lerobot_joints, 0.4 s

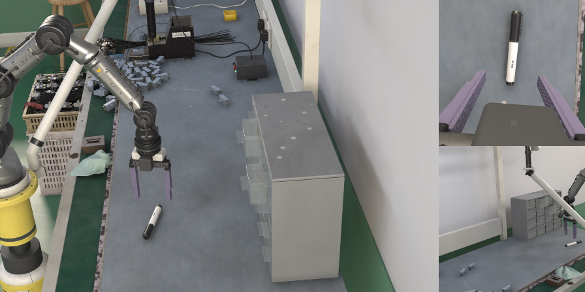R joints -38 19 26 99 -4 36 101, 325 239 77, 2 -4 -100, -86 -51 0, 76. Camera 1492 -761 1168, -57 63 -53, 75 66 -4
{"j1.pos": -37.8, "j2.pos": 19.2, "j3.pos": 25.7, "j4.pos": 99.3, "j5.pos": -4.1, "j6.pos": 36.1, "j7.pos": 100.8, "grip.pos": 95}

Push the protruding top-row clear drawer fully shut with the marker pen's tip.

{"j1.pos": -37.5, "j2.pos": 22.4, "j3.pos": 28.1, "j4.pos": 98.5, "j5.pos": -4.7, "j6.pos": 31.5, "j7.pos": 101.1, "grip.pos": 45}
